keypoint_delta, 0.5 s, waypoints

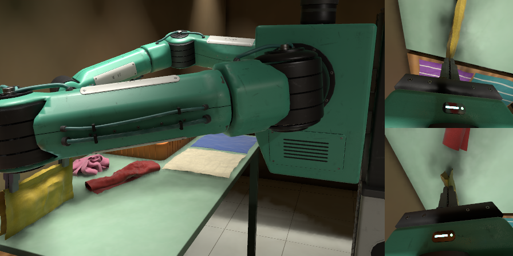R -370 363 1008, -14 99 5, 92 15 -37, 2. L -437 362 834, -14 99 5, 92 15 -36, 2. Base. Camera 489, 0 26 97, 100 1 0

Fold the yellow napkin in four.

R551535478465488516471497513 L552535480470497511464488513 B500500500
